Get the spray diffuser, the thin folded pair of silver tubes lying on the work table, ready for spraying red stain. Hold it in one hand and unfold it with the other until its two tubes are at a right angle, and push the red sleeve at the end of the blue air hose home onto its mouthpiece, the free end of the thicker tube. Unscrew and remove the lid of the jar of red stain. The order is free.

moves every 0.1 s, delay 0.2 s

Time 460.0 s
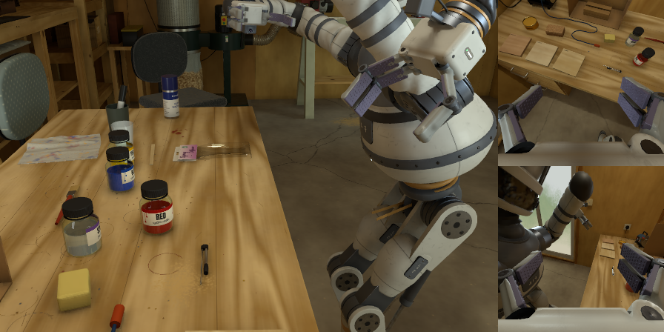C524 R509527516534508406406494465120e537533616 L541545387437573473459498591120e534496454

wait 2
L497501500
L494503499501502501500
L489506498501503502500
L485509498502504503500
L480512498503505504500
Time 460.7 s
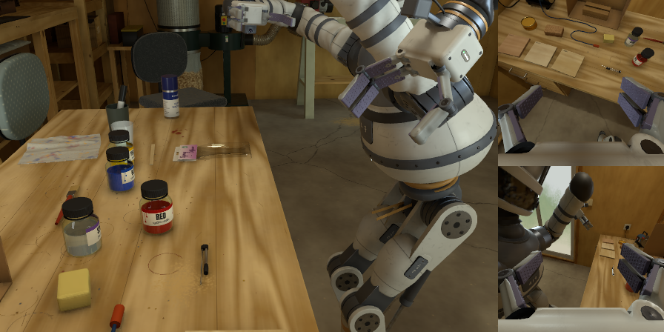C524 R509527516534508406406494465120e537533616 L539546387436573475461497592120e534496453

L475514499503506505500e498501492
L471516500504507506500e498501492
L468518502504507507500e497502491
L465521504505507508500e496503489
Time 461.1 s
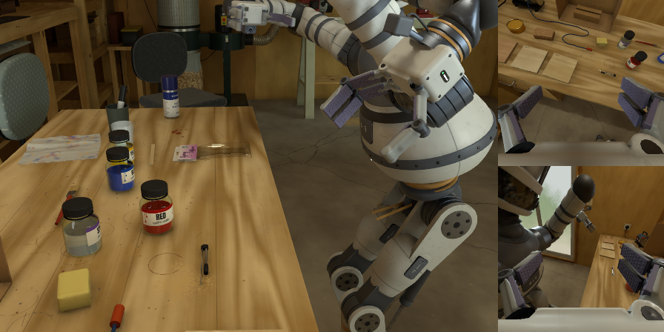C524 R509527516534508406406494465120e537533616 L529551386430570484468491594120e532497451

L461523507507507510500e496503488
L458525511508507511500e496504487
L456525515509507512500e495505486
L455525520510506514500e495505486
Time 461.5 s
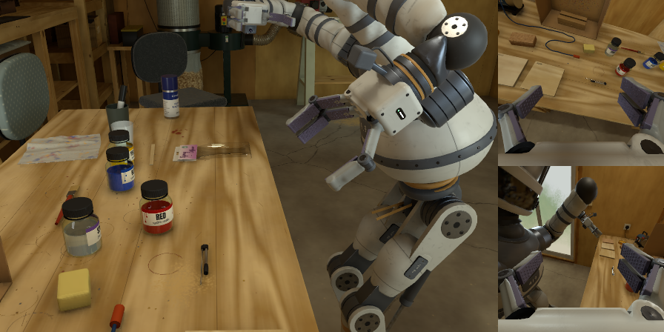C524 R509527516534508406406494465120e537533616 L514560389422562497479479596120e530499446

L454526525512505515500e495506485
L455524529513504515500e495507485
L456521533514502516500e495507485
L457518537516500516500e496507485
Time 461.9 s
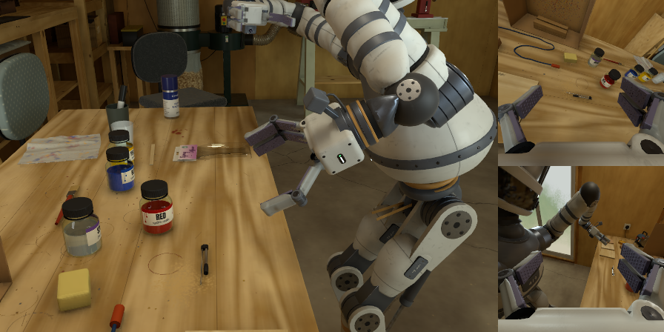C524 R509527516534508406406494465120e537533616 L496570398412546511492462592120e528501441

L459515541517498516500e496507486
L462511543518497515500e496507487
L465507545520495514500e497507487
L469504546521494512500e497507488
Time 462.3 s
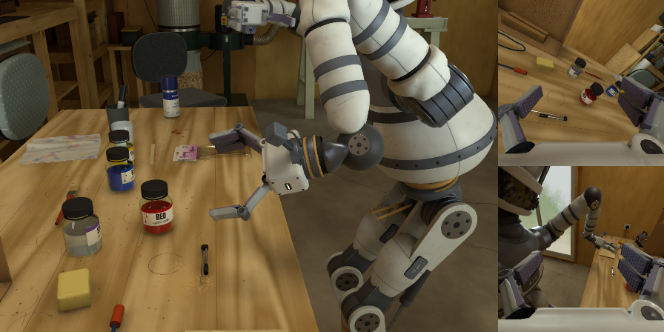C524 R509527516534508406406494465120e537533616 L480576413404523517500442581120e527504436

L473499546522493511500e498506488
L477495546523492509500e498506488
L480492545524491507500e499506487
L484488541524489505500e501504486
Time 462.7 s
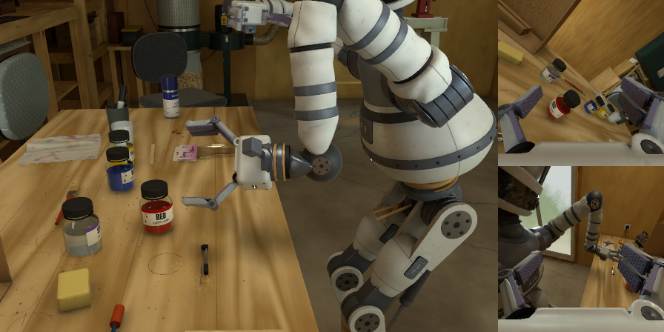C524 R509527516534508406406494465120e537533616 L469577431401504511503421561120e525507431

L487488533524487503500e501506483
L490489521525484500500e502508478
L493492505525480496500e505509470
L497497489526476491500e509512461
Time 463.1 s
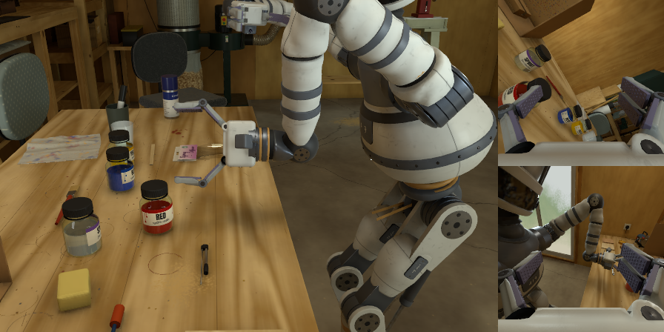C524 R509527516534508406406494465120e537533616 L463572443400499493498406533120e526509425

L502502478528473486500e513516455
L507507472529474483500e517519453
L513509472530476482500e520520455
L517510476530479481500e522521458
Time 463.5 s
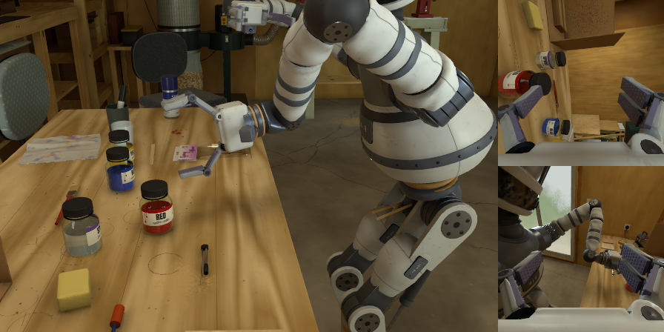C524 R509527516534508406406494465120e537533616 L464572437410523463478403493120e530514409

L519506483529483482500e524521460
L520503489529487484500e525520465
L521498493528490486500e526519469
L521495496527493488500e526517474
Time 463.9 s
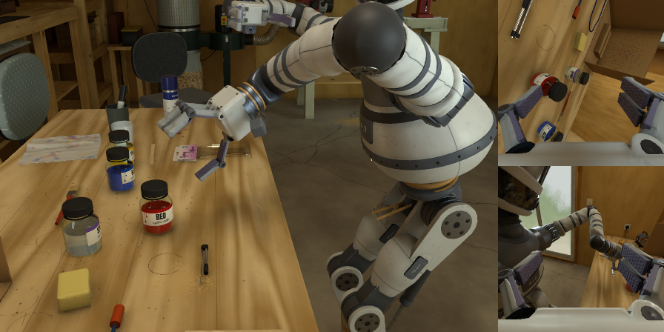C524 R509527516534508406406494465120e537533616 L471575429430559460463422450120e539522394

L519492499525495490500e524516478
L517489500522497492500e522514482
L515489501519498494500e520514484
L513489501517499496500e518511488
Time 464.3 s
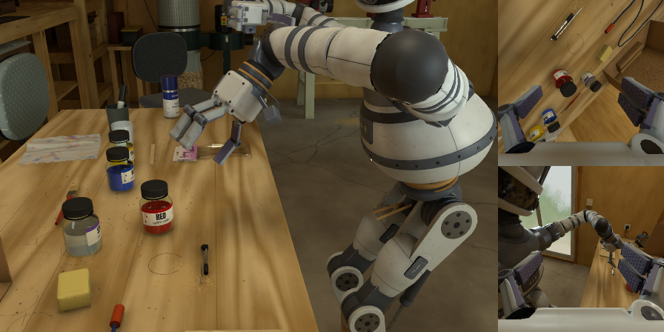C524 R509527516534508406406494465120e537533616 L478572429443579479458450424120e549529384

L511490501514499497500e515510490
L508492501510500498500
L505495501506500498500
L502497500503500499500
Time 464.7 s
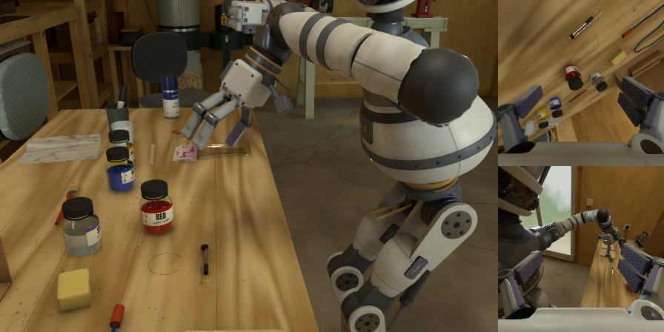C524 R509527516534508406406494465120e537533616 L483568429446584495457468416120e555533380

L501499500
hold
hold
hold
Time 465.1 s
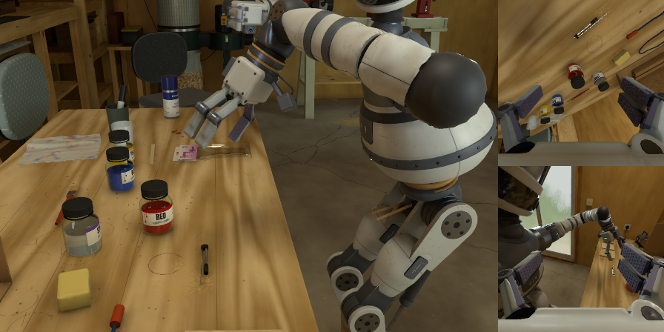C524 R509527516534508406406494465120e537533616 L484567429447585497457470415120e556533380

R496497496499501500500
R490491489496504500500
R480484480493508500500
R471479472490512500500
R460474464488516500500
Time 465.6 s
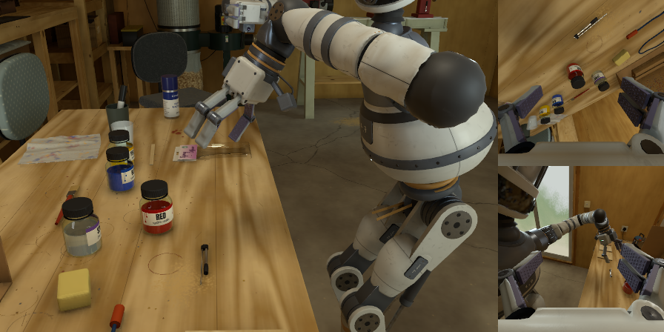C524 R505524512530504405405493470120e535532614 L484567429447585497457470415120e556533380

R451472459488520499500e478491479
R443475455489523497500e475491474
R438481453491527495500e474492470
R433492452495530493500e472495465
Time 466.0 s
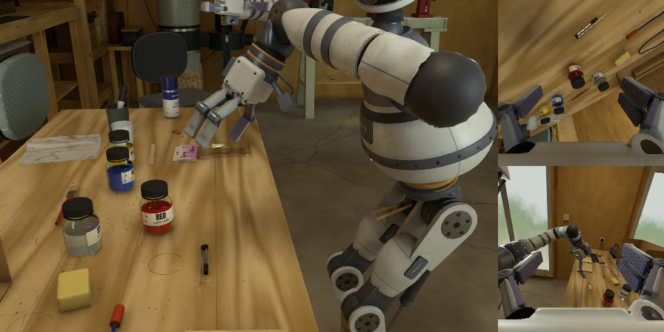C524 R488513496508490401401491493120e526528605 L483567429447585497457470415120e556532380

R434506453500532490500e472499462
R439521454506531488500
R448539455513529486500e474503455
R462553459519526484500e477506455
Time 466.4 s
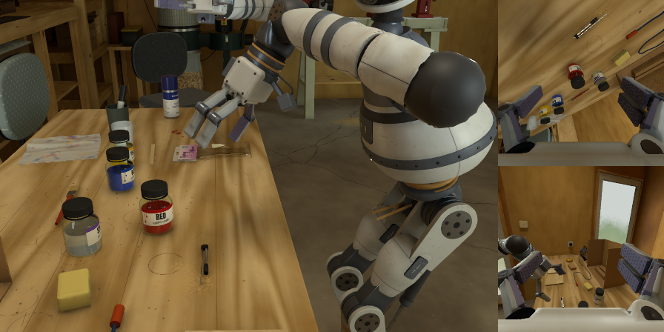C524 R463514478469490405405502531120e515526590 L484567429447585497457470415120e556533380

R479565464524521483500e480508454
R495569470527515483500e483510455
R509569475529510483500e487509456
R520566480529505483500e491507460
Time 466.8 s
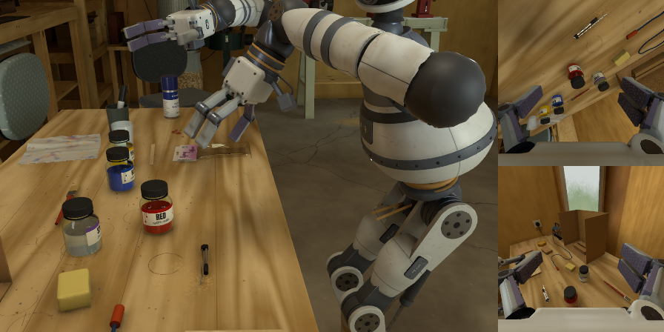C524 R452537463446525420419507558120e507528573 L484567429447585497457470415120e556533380

R527558485527501485500e494505463
R529549491523499487500e496506471
R526535495518498490500e498504478
R519523497513498493500e499503483
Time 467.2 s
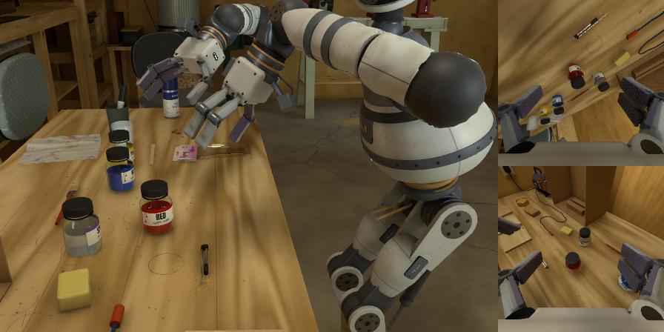C524 R461560457452561437422502562120e504531559 L483567429447585497457470415120e556533380

R510511499507498496500e500500491
R504505500
R501501500
hold
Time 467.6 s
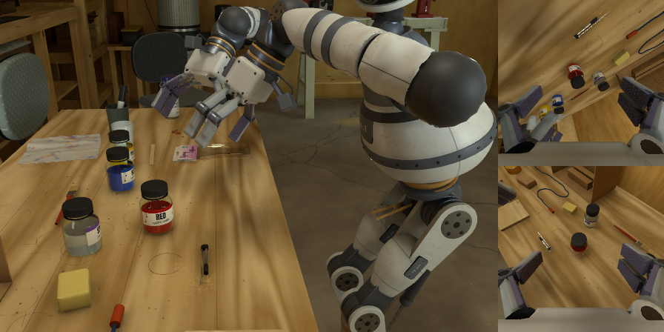C524 R466566456457571443420500560120e504532555 L483567429447585497457470415120e556533380

hold
R497509496500500500490
R494519493500500500480
R492530489
R490533488500500501500
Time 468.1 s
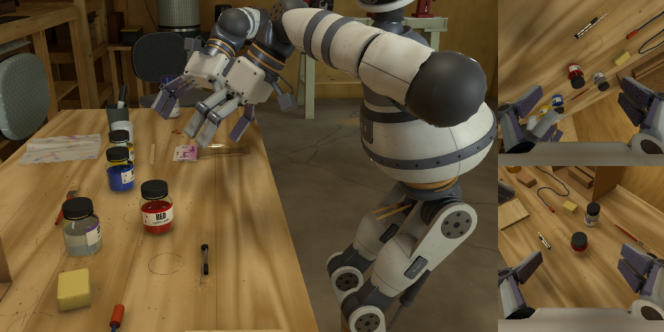C524 R465569455458571443420500560120e503534553 L484567429447585497457470415120e556533380

R492531488
R493524491
R496513495
hold
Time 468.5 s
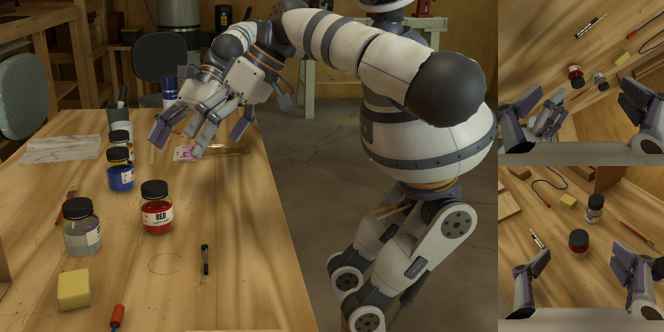C524 R462581451457571444420500560100e503540549 L483567429447585497457470415120e556533380

hold
hold
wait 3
R499511498497500503495 L492503502503496496488
R497523494493501506486 L483508505505492491467
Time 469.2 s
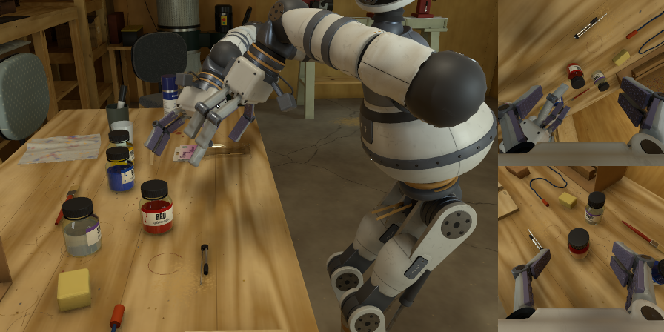C524 R462582450457570443420500560100e502541548 L484567429447585497457470415120e556533380

R494536489488500508500 L472513508507487486500
R491541485485500510484 L466515510508483483460
R490543482484500512500 L462517511508480481460
R489539480485500511500 L460518512507480480472
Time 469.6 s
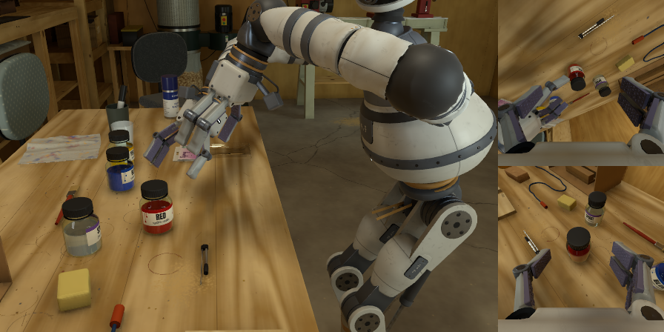C524 R460591447452561437421500561085e502552549 L476570431460592498464482408109e544529387

R489531482489500508500 L461518512506480480500
R491522486495500504460 L464516511504481482500
R495512493498500502460 L471512509502484486500
R498505497500500500460 L479509507501488490500
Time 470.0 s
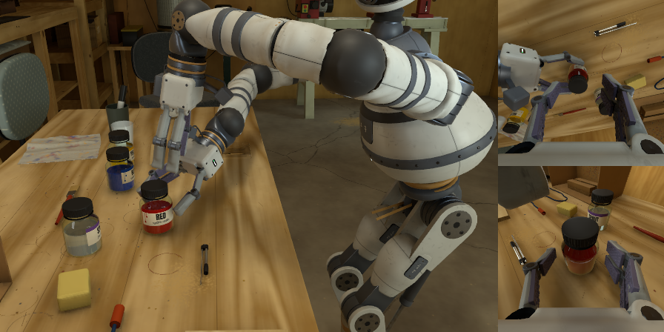C524 R455605440446544428420500561081e505569545 L461577435488599500487498401070e525529406

R499502500500500500490 L488505504
R499502500500500500490 L495503501499497499500
R500502500500501500490
hold
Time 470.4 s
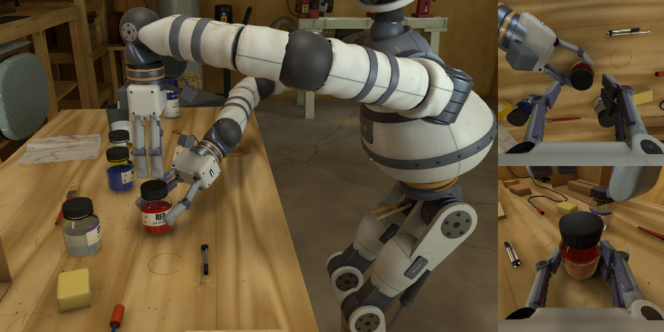C524 R455607439445542428420500560061e505570544 L454580438501600501501501400070e518531417

hold
hold
hold
hold
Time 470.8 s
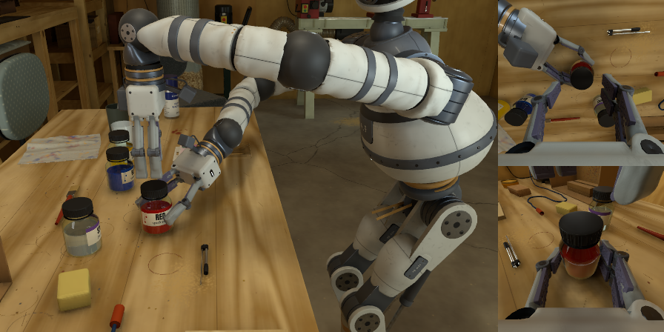C524 R455607439445542428421500561061e505570544 L454580438500600500502500400070e518531417

hold
L499512499500501500500
L498524499
L499529499500501500500
L499523499
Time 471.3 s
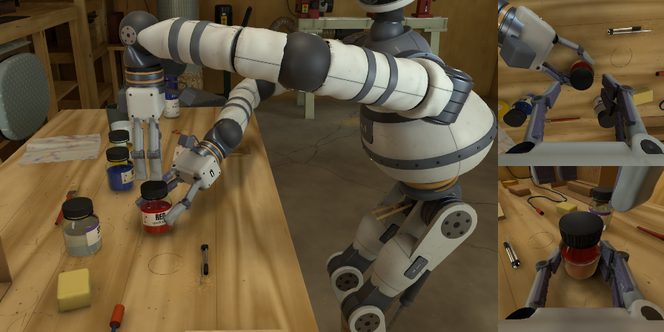C524 R455607439445542428421500561061e505570544 L454585438500600500501500400070e517533416

L500514500
hold
L500501500
L500500499501500500460
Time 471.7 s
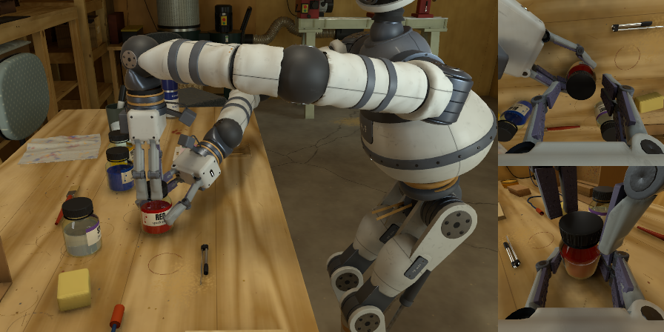C524 R455607439445542428421500561061e505570544 L454591438500600500500500400070e517536415

L500500499501500500460
L499500500500500500460
hold
L500500500500500500460
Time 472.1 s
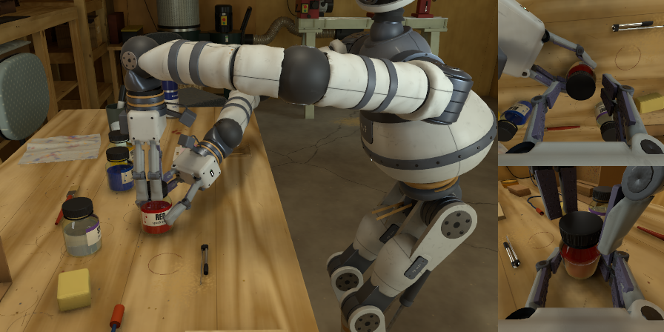C524 R455607439445542428421500561061e505570544 L454591437500600500500500400066e517536415

L500500500500500500460
L500500500500500500490
L500500500500500500490
L500500500500500500490
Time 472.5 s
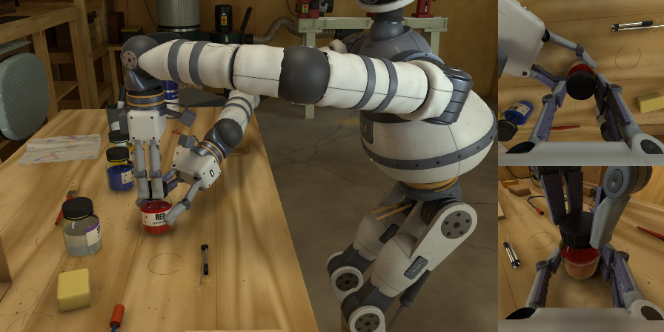C524 R455607439445542428421500561061e505570544 L454591437500600500500500400047e517536415

hold
hold
hold
hold
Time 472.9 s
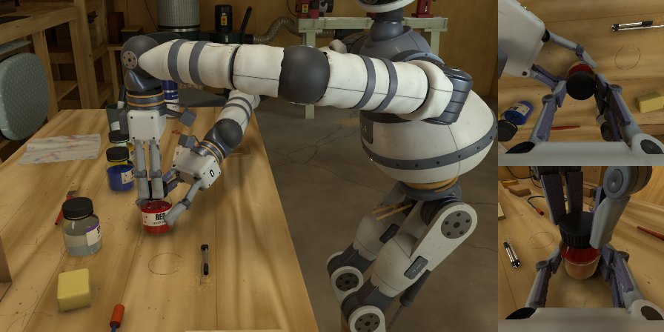C524 R455607439445542428421500561061e505570544 L454591437500600500500500400047e517536415

L500500500500484500500
L500500500501467500500
R499502500 L500500500501451500500
L499500500501443500500
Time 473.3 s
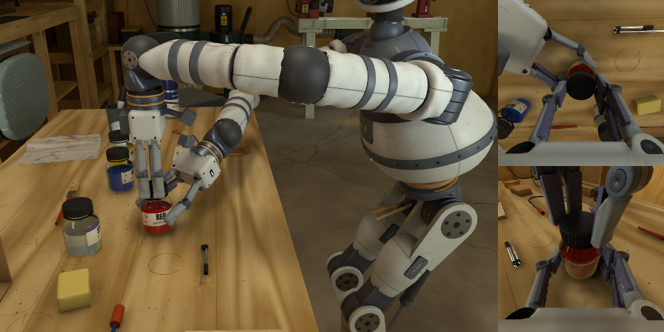C524 R455607439446542427420500559061e505570544 L454591437500600500518500402047e517536415

L499501500500439500500
L500501500500438500500
L500501500500440500500
L500501500501439500500
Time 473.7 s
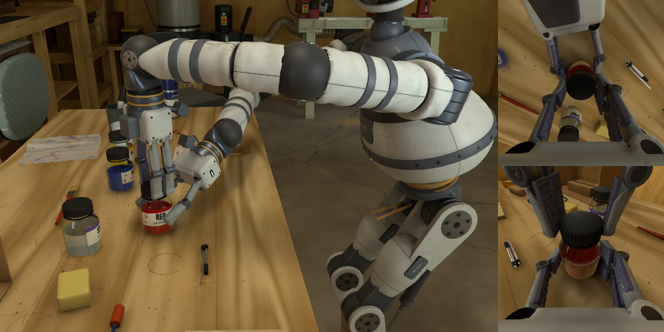C524 R455607439445542428421500561061e505570544 L454591437500600500582500443047e517535415

L499501500501440500500
L499501500500440500500
L499501501500440500500
L499501500500439500500
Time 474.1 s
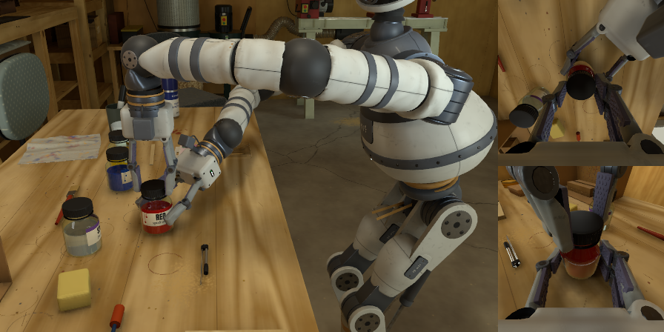C524 R455607439445542428421500561061e505570544 L454591437500600500598500520047e518534416

L499502500501439500500
L499502500500439501500
L499502500500441501500
L499502500500440500500
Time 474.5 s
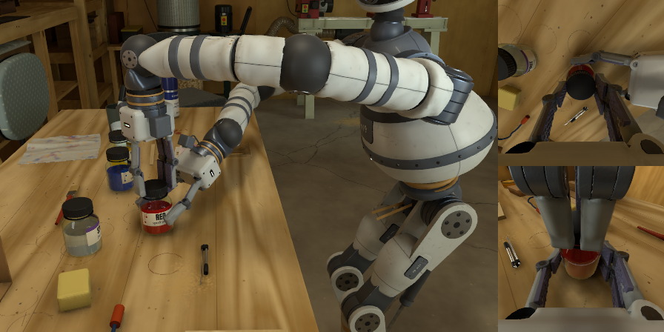C524 R455607439445542428421500561061e505570544 L454591437500600500553500585047e518532416

L499502500501440500500
L499502500500439500500
L499502500500440500500
L499502500500440500500
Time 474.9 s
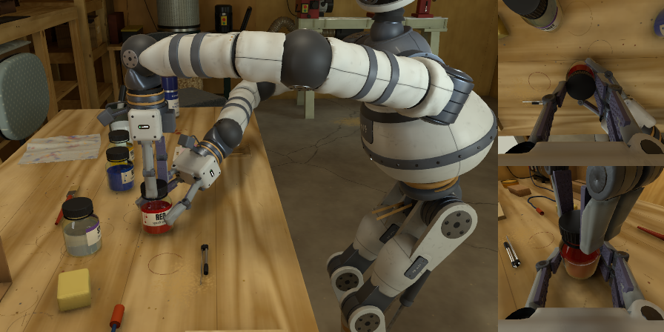C524 R455607439445542428421500561061e505570544 L454590437500600500476500597047e518531417

L499503500500440500500
L499503500500440500500
L499503500500440500500
L499503500500441500500
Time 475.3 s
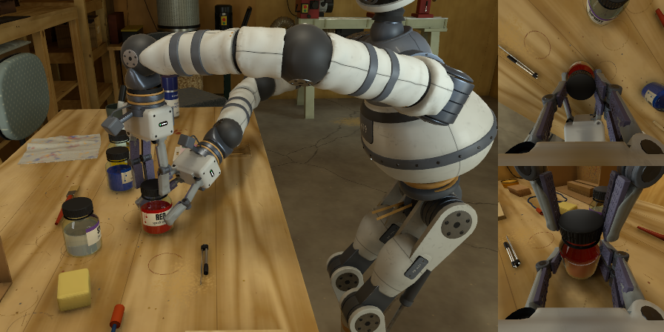C524 R455607439445542428421500561061e505570544 L454590437500600500413500549047e518529418

L499503500500440500500e501500500
L500503500500441500500
L500503500501445500500
L500503499501453500500
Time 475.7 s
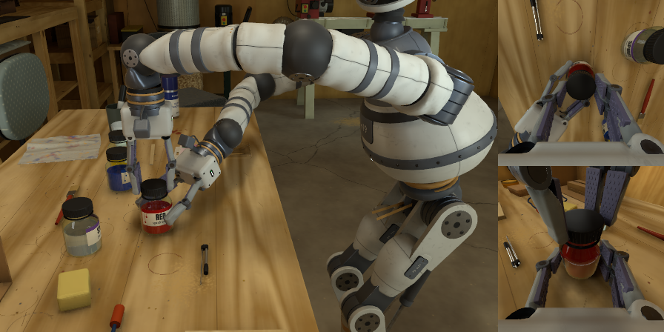C524 R455607439445542428421500561061e505570544 L454590438500600500404500472047e518528418

L500500500500470500500
L500497500
L500494500
L499493500
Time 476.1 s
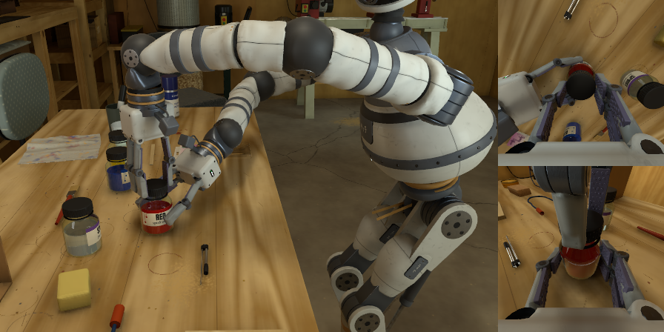C524 R455607439445542428421500561061e505570544 L454590438500600500426500433047e519527419

L499496500
hold
hold
L501491495
